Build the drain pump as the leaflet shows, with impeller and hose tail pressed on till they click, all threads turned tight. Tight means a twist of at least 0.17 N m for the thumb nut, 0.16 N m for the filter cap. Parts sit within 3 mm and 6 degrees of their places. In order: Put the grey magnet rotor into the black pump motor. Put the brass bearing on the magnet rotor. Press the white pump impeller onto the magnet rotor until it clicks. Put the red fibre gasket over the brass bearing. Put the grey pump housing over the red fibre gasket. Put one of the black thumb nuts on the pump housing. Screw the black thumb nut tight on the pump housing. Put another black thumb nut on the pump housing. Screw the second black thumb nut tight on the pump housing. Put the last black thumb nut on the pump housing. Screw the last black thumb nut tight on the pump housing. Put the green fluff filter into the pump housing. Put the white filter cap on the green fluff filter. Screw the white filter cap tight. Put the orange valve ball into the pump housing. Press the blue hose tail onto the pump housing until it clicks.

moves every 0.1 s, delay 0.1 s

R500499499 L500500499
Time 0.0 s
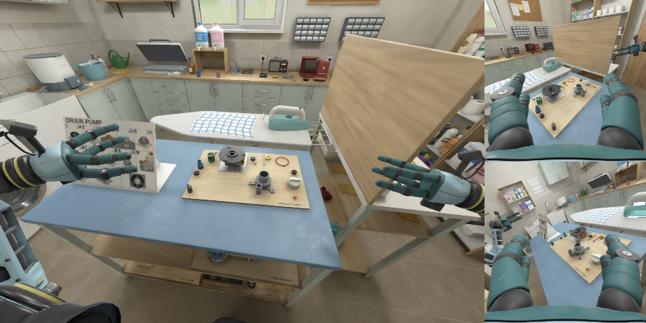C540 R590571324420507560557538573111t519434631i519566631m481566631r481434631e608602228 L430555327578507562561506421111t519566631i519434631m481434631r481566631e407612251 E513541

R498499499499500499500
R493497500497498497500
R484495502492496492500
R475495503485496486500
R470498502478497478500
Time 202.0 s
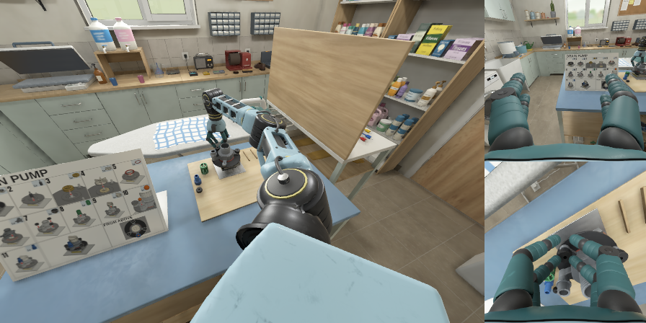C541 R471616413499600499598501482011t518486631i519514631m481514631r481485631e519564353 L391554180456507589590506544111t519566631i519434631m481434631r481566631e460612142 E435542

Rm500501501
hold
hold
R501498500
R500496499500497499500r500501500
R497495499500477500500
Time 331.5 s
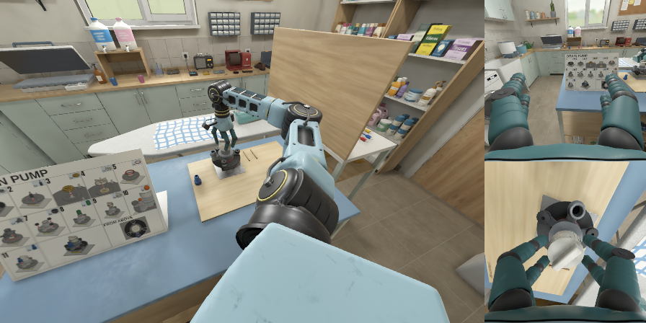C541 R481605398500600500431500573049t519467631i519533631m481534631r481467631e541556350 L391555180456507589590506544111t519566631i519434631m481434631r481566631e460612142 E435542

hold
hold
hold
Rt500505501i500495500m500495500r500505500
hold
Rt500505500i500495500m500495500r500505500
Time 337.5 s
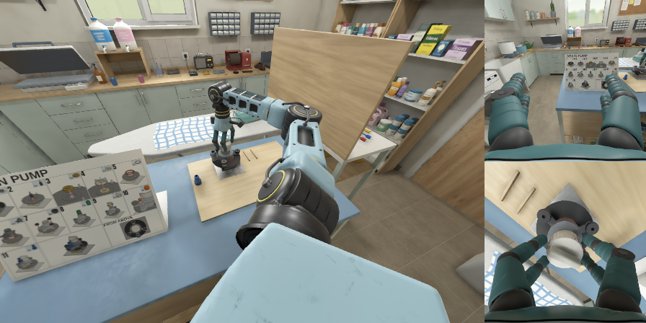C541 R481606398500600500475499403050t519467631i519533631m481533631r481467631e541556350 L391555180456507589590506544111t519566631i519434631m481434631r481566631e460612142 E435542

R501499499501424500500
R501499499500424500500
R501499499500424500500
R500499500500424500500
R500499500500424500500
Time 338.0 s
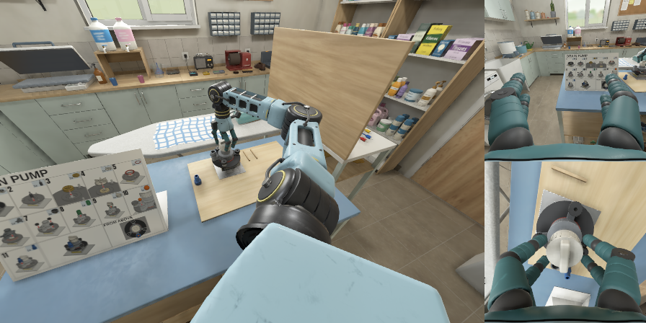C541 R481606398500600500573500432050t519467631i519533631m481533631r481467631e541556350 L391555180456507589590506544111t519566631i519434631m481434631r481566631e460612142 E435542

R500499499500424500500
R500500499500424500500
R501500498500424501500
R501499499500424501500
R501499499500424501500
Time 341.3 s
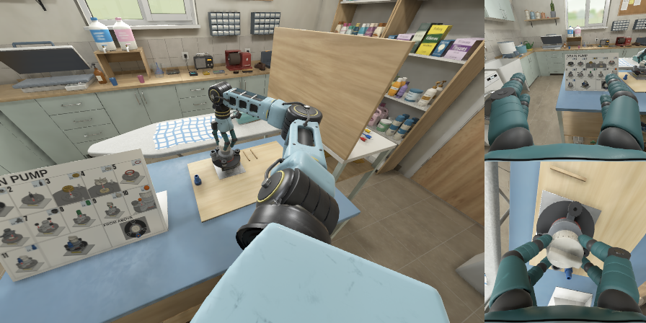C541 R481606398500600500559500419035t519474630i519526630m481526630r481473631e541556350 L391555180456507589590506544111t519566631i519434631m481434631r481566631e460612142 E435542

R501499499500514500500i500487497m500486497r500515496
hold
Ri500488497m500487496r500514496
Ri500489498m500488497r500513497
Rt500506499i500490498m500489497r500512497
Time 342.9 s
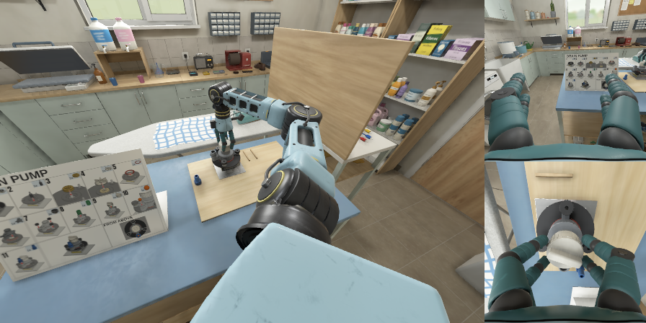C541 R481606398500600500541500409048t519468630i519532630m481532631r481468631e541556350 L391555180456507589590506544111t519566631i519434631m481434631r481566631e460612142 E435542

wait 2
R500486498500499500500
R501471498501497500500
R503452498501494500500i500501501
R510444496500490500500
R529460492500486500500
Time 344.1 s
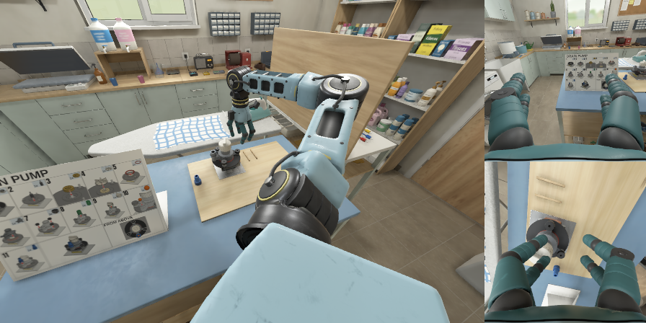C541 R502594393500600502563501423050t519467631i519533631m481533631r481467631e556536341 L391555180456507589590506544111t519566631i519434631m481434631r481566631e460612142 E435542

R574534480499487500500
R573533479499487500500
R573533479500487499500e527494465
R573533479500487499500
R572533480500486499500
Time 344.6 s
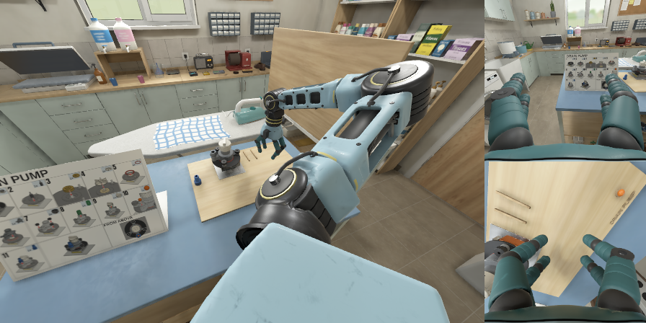C541 R532608385499600501577501436050t519467631i519533631m481533631r481467631e570527325 L390555180456507589590506544111t519566631i519434631m481434631r481566631e460612142 E435542

R571533480499486499500
R569532481499487499500
R563530482500488499500e516511478
R548529486500490500500
R531527491500493500500
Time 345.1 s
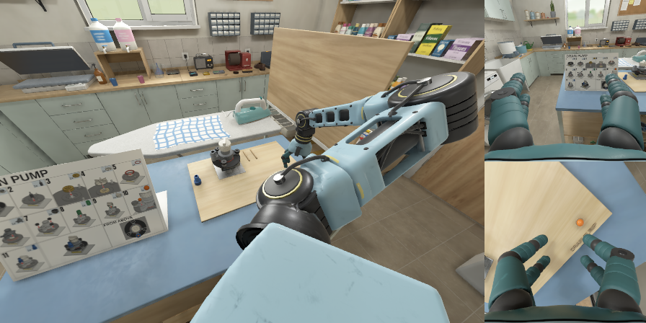C541 R560622377499600500587501451050t519467631i519533631m481533631r481467631e578529314 L390555180456507589590506544111t519566631i519434631m481434631r481566631e459612142 E435542

R515519495500496499500
R505510498500498499500
hold
hold
hold
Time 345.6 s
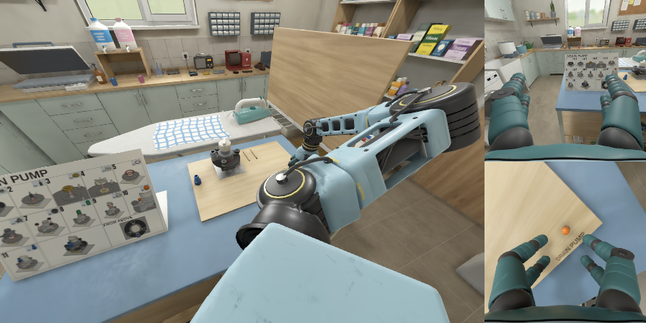C541 R566628376500600500590500456050t519467631i519533631m481533631r481467631e580532312 L390555180456507589590506544111t519566631i519434631m481434631r481566631e459612142 E435542

hold
R500500500
R500502500t500506500i500494500m500494501r500506501
R500511500t500512500i500488500m500488501r500512501
R500519499t500506500i500494500m500495501r500505501
R500518499t500511497i500483496m500484496r500516496
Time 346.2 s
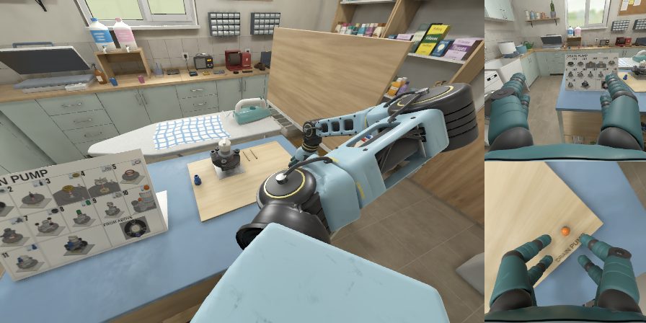C541 R566629376500600500590500456036t519475631i519527632m481526632r481474632e580532313 L390555180456507589590506544111t519566631i519434631m481434631r481566631e459612142 E435542

R500511499t500504500i500495500m500496500r500504500
Rt500511496i500483494m500482494r500518494
R500501499t500498501i500501501m500501501r500499501
R500505499t500498501i500503501m500503501r500497501
R500510500
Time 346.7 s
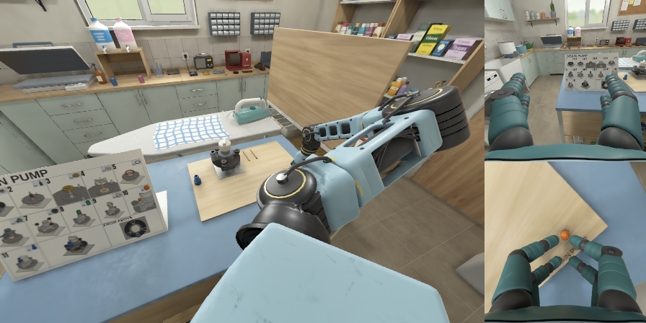C541 R566633375500600500590500456016t519482630i519515629m481514629r481486629e579534315 L390555180456507589590506544111t519566631i519434631m481434631r481566631e459612142 E435542

R500509500
hold
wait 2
R500500499
hold
Rt500505500i500496500m500495500r500505500
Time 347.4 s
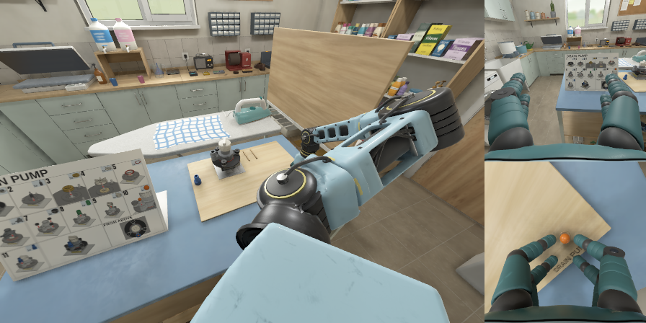C541 R566636375500600500590500456024t519479631i519520631m481520631r481480631e579535316 L390555180456507589590506544111t519566631i519434631m481434631r481566631e459612142 E435542

hold
Rt500505500i500495500
Rt500503499i500496499m500496499r500504499
Rt500512496i500482493m500482493r500518493
Rt500504499i500494498m500494498r500506498
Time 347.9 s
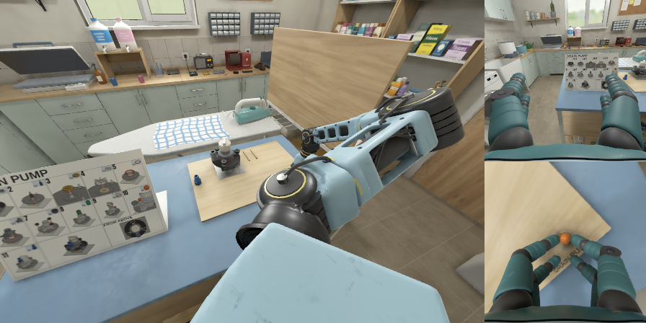C541 R566636375500600500590500456013t519485631i519515631m481514631r481486631e579535316 L390555180456507589590506544111t519566631i519434631m481434631r481566631e459612142 E435542

Rt500509497i500487495m500488495r500512495
Rt500512495i500481492m500488494r500512494
Rt500510496i500485494m500491496r500509496
Rt500509497i500487495m500494498r500506498
Rt500507498i500490496m500497499r500503499
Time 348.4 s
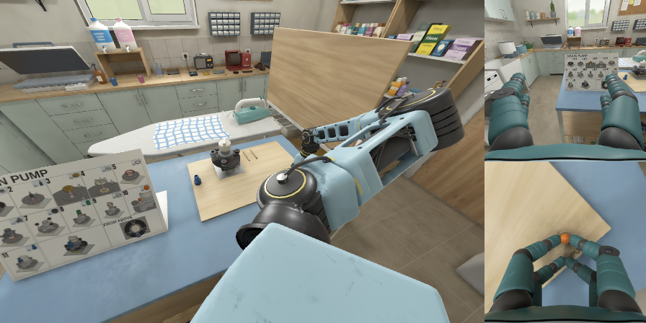C541 R566636375500600500590500456009t519487630i519513630m481506628r481494628e579535316 L390555180456507589590506544111t519566631i519434631m481434631r481566631e459612142 E435542

Rt500505498i500492497m500499500r500501500
Rt500504499i500495499m500501501r500499501
Rt500503499i500496499m500502501r500498501
R499500500t500502499i500497499m500503501r500497501
Rt500501500i500497499m500503501r500497501
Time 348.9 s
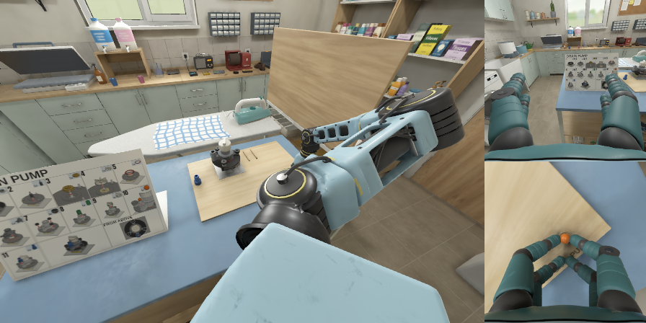C541 R566636375500600500590500456011t519487631i519514631m481508629r481492629e579535316 L390555180456507589590506544111t519566631i519434631m481434631r481566631e459612142 E435542

Ri500498499m500503501r500497501
Rm500503501r500497501
R499500500i500499500
hold
Rt500501500
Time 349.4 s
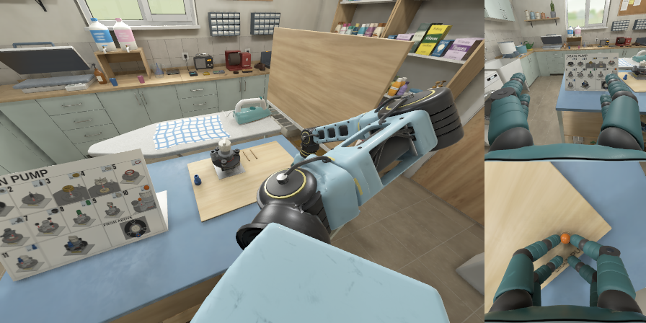C541 R565636376500600500590500456012t519486631i519515631m481511630r481489630e579535316 L390555180456507589590506544111t519566631i519434631m481434631r481566631e459612142 E435542

R500498500m500501501r500499501
R498487500
R493475501501500499500m500501500r500499500
R474467503502499499500e498484493
R454465505504499498500e494484500
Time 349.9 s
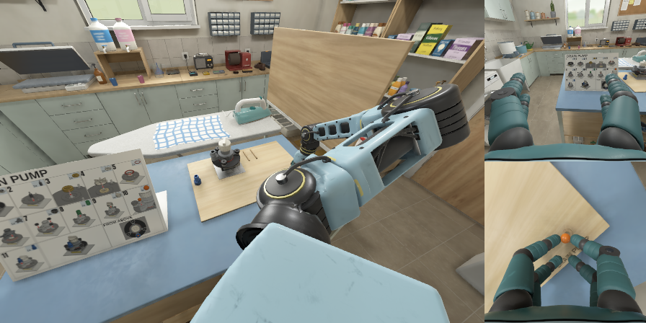C541 R564632376500600501590500456012t519486631i519515631m481512631r481488631e579533315 L390554180456507589590506544111t519566631i519434631m481434631r481566631e459612142 E435542

R437465507505498498500
R429465508505498498500
R426465508505497498500
R425465508505497498500e483495523
R424465508505498498500e482501527
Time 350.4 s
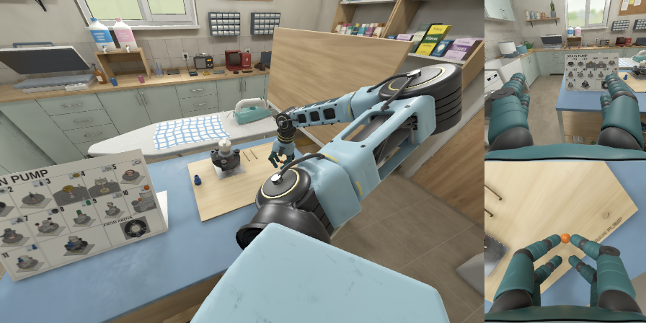C541 R539617379504600508591500459012t519486631i519515631m481513630r481487630e575527318 L391555180456507589590506544111t519566631i519434631m481434631r481566631e460612142 E435542

R425464508505498498500
R425464508505498498500
R425465508505497498500
R424465508506497499500
R424465508506497499500
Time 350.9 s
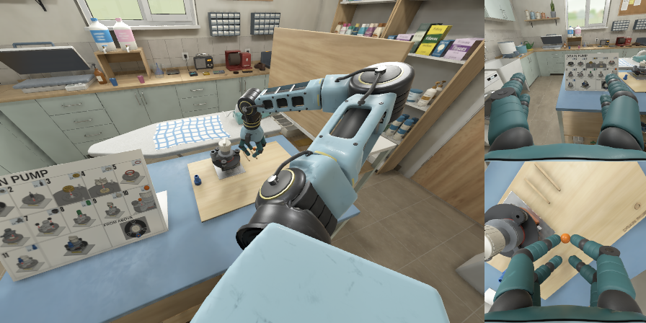C541 R508603383507599515592499462012t519486631i519515631m481513630r481487630e566528330 L391555180456507589590506544111t519566631i519434631m481434631r481566631e460612142 E435542

R424464508506498499500e456544545
R424465508506498499500
R425471509506498499500
R429482508506498499500e418585531
R446510505506499498500e439562515
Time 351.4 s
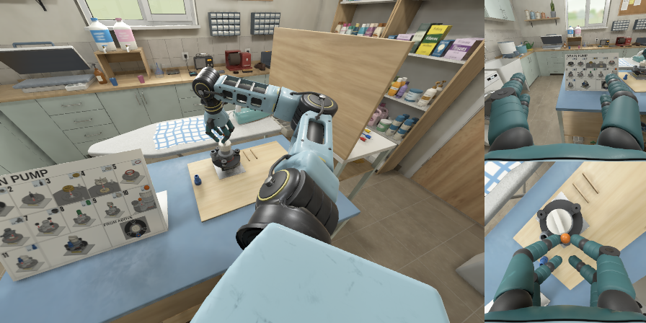C541 R477588387509597524594500466012t519486631i519515631m481513630r481487630e546548348 L391555180456507589590506544111t519566631i519434631m481434631r481566631e460612142 E435542

R465535501507498498500
R484547498506498498500
R495544498505498499500
R500529499
R500515500
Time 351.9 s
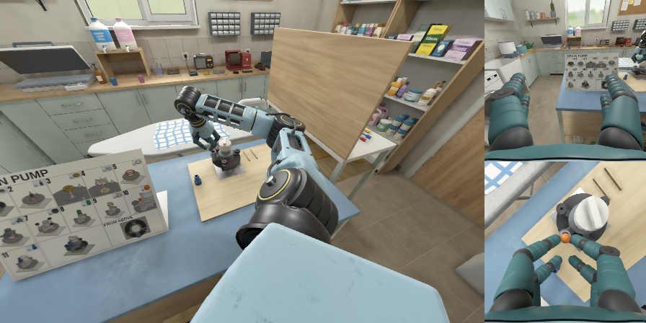C541 R466601388511595531595500468012t519486631i519515631m481513630r481487630e532564352 L391555180456507589590506544111t519566631i519434631m481434631r481566631e460612142 E435542

hold
hold
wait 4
R501499499
hold
hold
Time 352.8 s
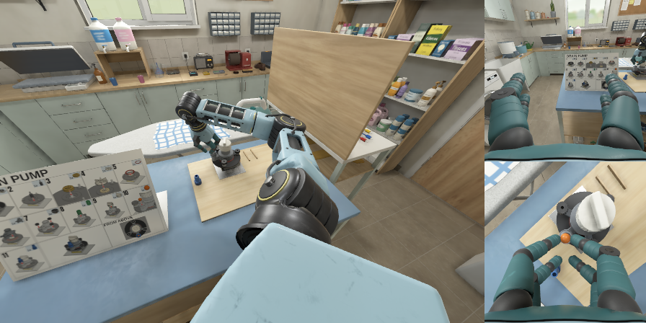C541 R466604388510594531595500468012t519486631i519515631m481513630r481487630e533565352 L391555180456507589590506544111t519566631i519434631m481434631r481566631e460612142 E435542

R502507498
R502515498
R502518498499500500500
R501516498
R501513499
R501510499
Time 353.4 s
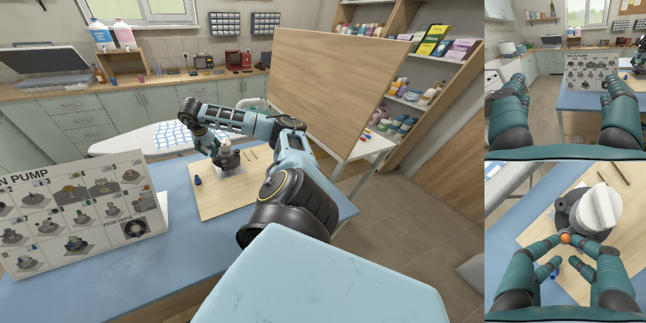C541 R466609388511595531595500468012t519486631i519515631m481513630r481487630e534565351 L391555180456507589590506544111t519566631i519434631m481434631r481566631e460612142 E435542

R501506499
R501503499
hold
hold
hold
Ri500499499
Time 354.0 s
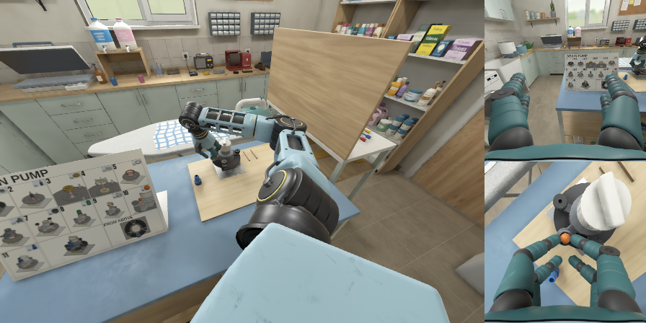C541 R466612388510595531595500468012t519486631i519515631m481513630r481487630e534565351 L391555180456507589590506544111t519566631i519434631m481434631r481566631e460612142 E435542

Rt500500499i500499500
Rt500499500i500501500m500501500r500499500
Rt500496500i500503500m500504500r500496500
Rt500496500i500504500
Rt500496500
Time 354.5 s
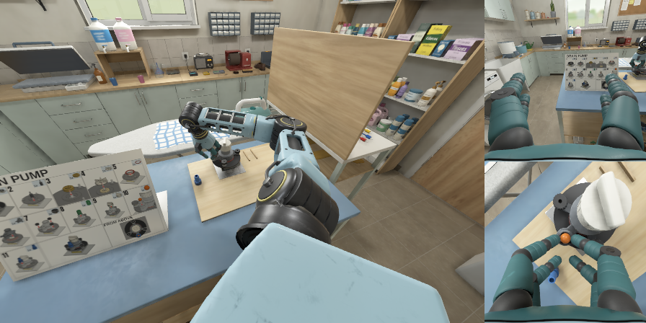C541 R466612388510595531595500468016t519484631i519516631m481515630r481485630e534565351 L391555180456507589590506544111t519566631i519434631m481434631r481566631e460612142 E435542

hold
Rm500502500r500498500
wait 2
R501489499500499500500t500495500i500505500m500507501r500494501
R500480498500496500500
R498480494500488500500
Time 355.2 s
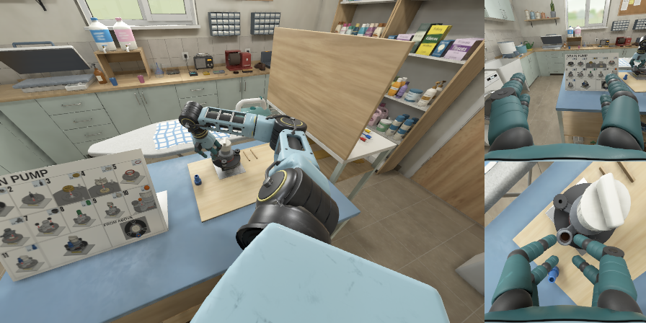C541 R466610388510595530595500469026t519479631i519521631m481520631r481480631e534565351 L391555180456507589590506544111t519566631i519434631m481434631r481566631e460612142 E435542

R495487488499479500500t500498500r500497500
R492499480498472500500m500501500
R488509474498468500500
R487515470497466500500
R485517469497465500500
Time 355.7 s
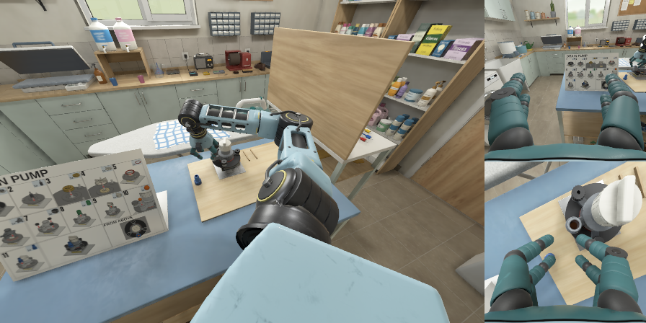C541 R462608381500595531600499501032t519476631i519524631m481524631r481476631e537562351 L391555180456507589590506544111t519566631i519434631m481434631r481566631e460612142 E435542

R485518469497465500500
R485518470497466500500
R486518471497467500500
R488517474498470500500
R492518482498476500500
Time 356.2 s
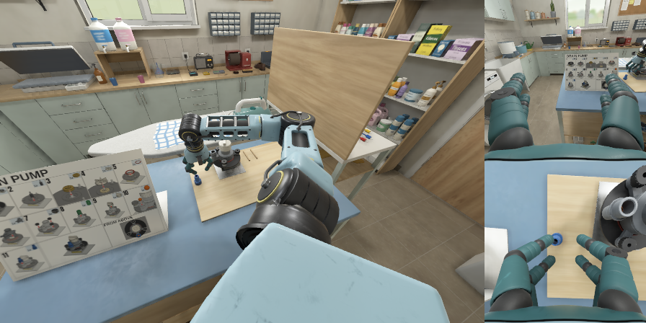C541 R456616369488596524588499548032t519476631i519524631m481524631r481476631e539561351 L391555180456507589590506544111t519566631i519434631m481434631r481566631e460612142 E435542

R496518490499483500500
R499514496
hold
hold
hold
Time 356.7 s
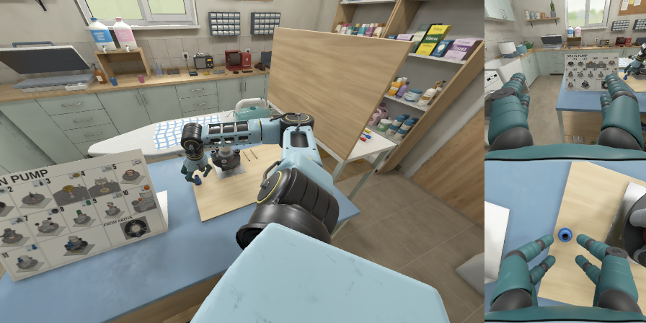C541 R454622366484596521577500564032t519476631i519524631m481524631r481476631e539562351 L391555180456507589590506544111t519566631i519434631m481434631r481566631e460612142 E435542

hold
R501509499499500500500
R500518499499499500500
R500526499
R501528499
R501524499
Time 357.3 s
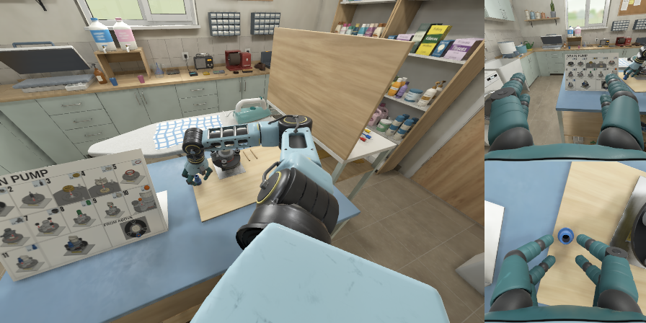C541 R454628366484597519577500564032t519476631i519524631m481524631r481476631e539563351 L391555180456507589590506544111t519566631i519434631m481434631r481566631e460612142 E435542

R501517499
R501510499
hold
hold
hold
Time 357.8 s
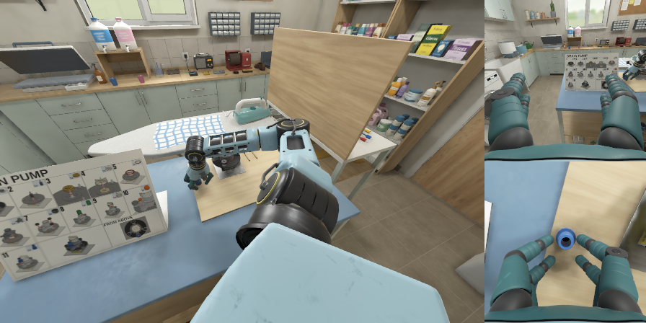C541 R454633365483597520577500564032t519476631i519524631m481524631r481476631e538566350 L391555180456507589590506544111t519566631i519434631m481434631r481566631e460612142 E435542

hold
Rt500505500i500494500m500494500r500505500
hold
Rt500505500i500494500m500494500r500505500
Rt500505500i500494500m500494500r500505500
Rt500505500r500505500
Rt500509497i500486495m500486495r500513495
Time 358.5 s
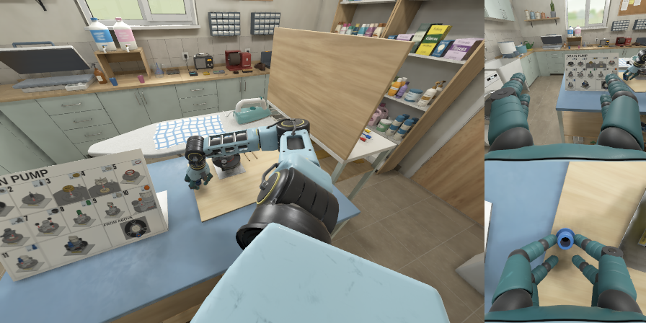C541 R454633365483597520577500564020t519482631i519518631m481518631r481481631e538566350 L391555180456507589590506544111t519566631i519434631m481434631r481566631e460612142 E435542

Rt500517492i500473486m500473486r500527487
Rt500520490i500469482m500471483r500529484
Rt500515493i500474487m500484491r500516492
Rt500514495i500477489m500487494r500513494
Rt500508497i500485494m500495498r500505498
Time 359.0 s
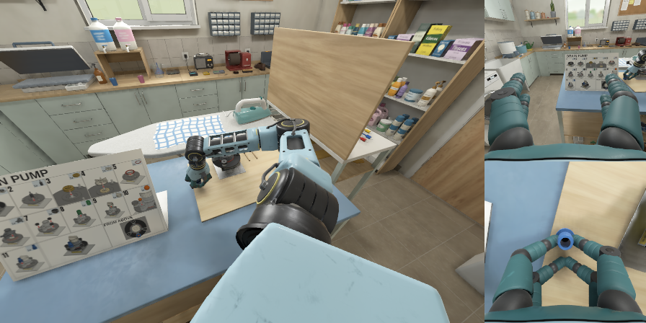C541 R454633365483597520577500564012t519486630i519514631m481505627r481494627e538566350 L391555180456507589590506544111t519566631i519434631m481434631r481566631e460612142 E435542

Rt500504499i500491497m500501501r500499501
Rt500504499i500492498m500502501r500498501
Rt500503499i500493498m500502501r500498501
R501498499i500494498m500502501r500498501
R501488500500503500500t500503499m500502501r500498501
R501476500500507500500r500498501
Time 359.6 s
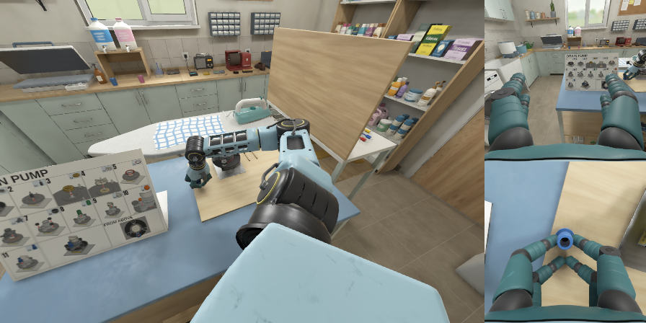C541 R454633365483597520577500564014t519484631i519515631m481508629r481492629e538566350 L391555180456507589590506544111t519566631i519434631m481434631r481566631e460612142 E435542

R503464505500515500500i500495498
R506458510500523500500
R510454519500530500500
R514454525500534499500t500504499i500492497m500499499r500501499
R516454530500536499500t500505499i500491497m500498499r500502499
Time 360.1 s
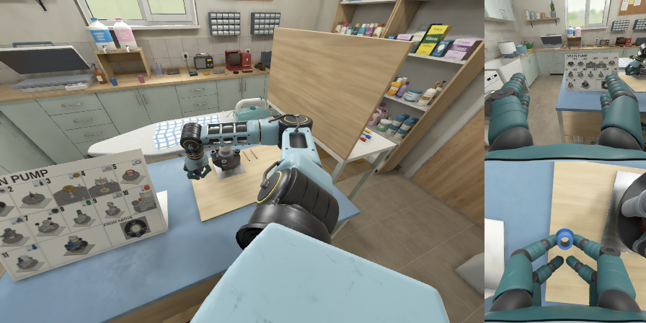C541 R455620369488597523589501545014t519484631i519515631m481509629r481490630e538562351 L391555180456507589590506544111t519566631i519434631m481434631r481566631e460612142 E435542

R517454532500537499500t500506498i500490496m500497498r500503498
R517454532500537500500t500507498i500489496m500496498r500504498
R517455531500537500500
R515463528500535499500
R513474524500533499500t500506498i500490497m500499500r500501500
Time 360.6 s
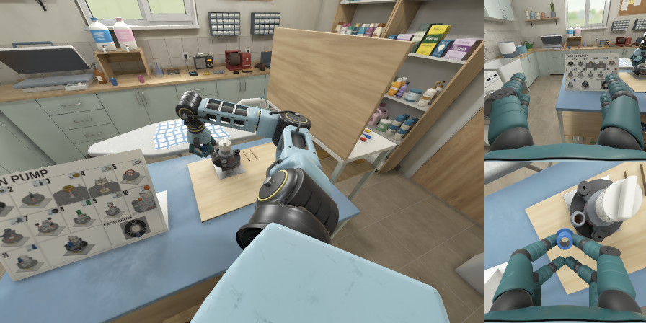C541 R462601381500597525600501496013t519485631i519515631m481506628r481492628e535562352 L391555180456507589590506544111t519566631i519434631m481434631r481566631e460612142 E435542

R509493515501526499500
R505509508501519499500t500505498i500491497
R502513502501511499500m500500501r500500501
Rt500503499i500495498m500503501r500497501
R501503499
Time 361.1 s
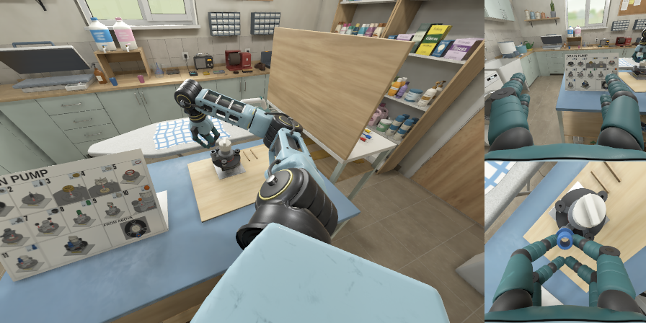C541 R466598388510597523592500462014t519485631i519515631m481507628r481492629e530565352 L391555180456507589590506544111t519566631i519434631m481434631r481566631e460612142 E435542

hold
Ri500494498
hold
hold
R501507500
R501515500
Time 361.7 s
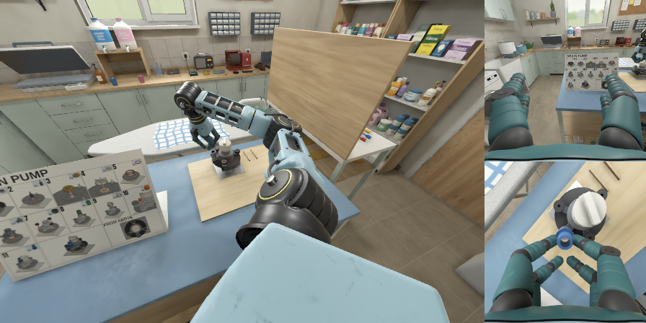C541 R466599388511597523592500460014t519484631i519515631m481509629r481489629e530565352 L391555180456507589590506544111t519566631i519434631m481434631r481566631e460612142 E435542

R501521500
R501522500
R501518500
R501514500500500500500
R501511499
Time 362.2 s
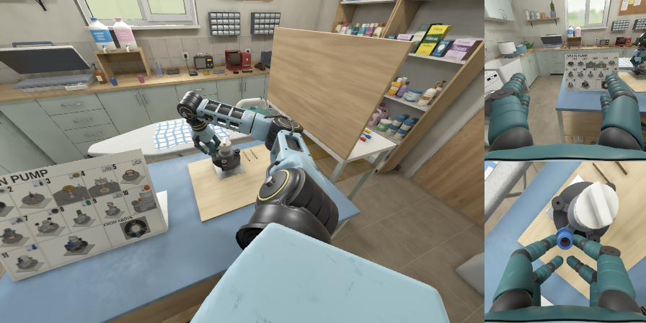C541 R466607388511597523592499460014t519484631i519515631m481510629r481489629e531566352 L391555180456507589590506544111t519566631i519434631m481434631r481566631e460612142 E435542

R501509499
R501506499
hold
hold
Rt500504499i500492498m500498500r500502500
Rt500505499i500491497m500497499r500503499
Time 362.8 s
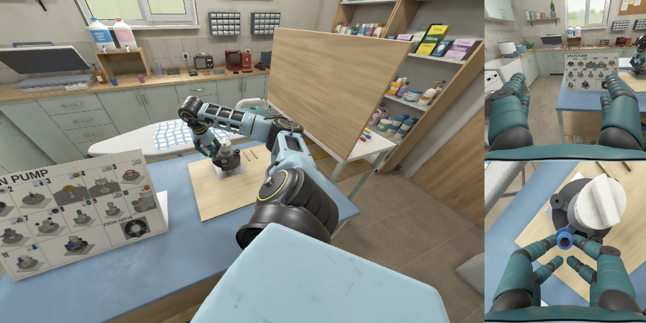C541 R466610388511597523592499460014t519484631i519515631m481510629r481489629e532567352 L391555180456507589590506544111t519566631i519434631m481434631r481566631e460612142 E435542

Rt500506498i500490496m500496498r500504498
R501502499i500490496m500496498r500504498
R501505499m500498499r500502499
R501509500t500505498i500491497m500499500r500501500
R500512500
R500513500t500507498i500489496m500497499r500503499
Rt500510497i500484494m500493497r500507497
